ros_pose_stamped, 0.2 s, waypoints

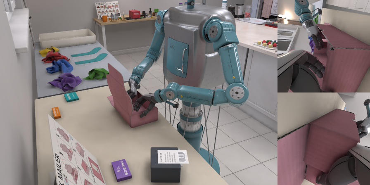R 434 -102 42, 88 -1 -47, 2 100 0, 0, tips 12 37 124, 23 49 124, 5 50 124. L 421 110 68, 65 -10 -76, 1 99 -13, 43, tips 13 -17 124, 21 -75 125, 4 -76 125. Base. Camera 890 1106 718, -38 -81 -44, -90 44 -3
right_pose: {position: {x: 0.4341, y: -0.1022, z: 0.0416}, orientation: {x: 0.007, y: 0.858, z: -0.002, w: 0.514}}
right_gripper: {position: 0.0000}
right_thumb: {thumb_x: 0.0125, thumb_y: 0.0375, thumb_z: 0.1242}
right_index: {index_x: 0.0228, index_y: 0.0490, index_z: 0.1241}
right_middle: {middle_x: 0.0047, middle_y: 0.0504, middle_z: 0.1239}
left_pose: {position: {x: 0.4206, y: 0.1100, z: 0.0681}, orientation: {x: -0.018, y: 0.937, z: -0.061, w: 0.344}}
left_gripper: {position: 0.0432}
left_thumb: {thumb_x: 0.0131, thumb_y: -0.0170, thumb_z: 0.1240}
left_index: {index_x: 0.0206, index_y: -0.0747, index_z: 0.1249}
left_middle: {middle_x: 0.0043, middle_y: -0.0757, middle_z: 0.1247}
base: {forward: 0.0000, left: 0.0000, turn_left: 0.000}

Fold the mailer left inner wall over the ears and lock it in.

right_pose: {position: {x: 0.4323, y: -0.1039, z: 0.0322}, orientation: {x: 0.004, y: 0.855, z: -0.004, w: 0.519}}
right_thumb: {thumb_x: 0.0186, thumb_y: 0.0672, thumb_z: 0.1110}
right_index: {index_x: 0.0190, index_y: 0.0345, index_z: 0.1164}
right_middle: {middle_x: 0.0045, middle_y: 0.0450, middle_z: 0.1203}
left_pose: {position: {x: 0.4211, y: 0.1112, z: 0.0598}, orientation: {x: 0.001, y: 0.935, z: -0.001, w: 0.356}}
left_gripper: {position: 0.0361}
left_thumb: {thumb_x: 0.0163, thumb_y: -0.0256, thumb_z: 0.1235}
left_index: {index_x: 0.0211, index_y: -0.0722, index_z: 0.1249}
left_middle: {middle_x: 0.0043, middle_y: -0.0752, middle_z: 0.1247}
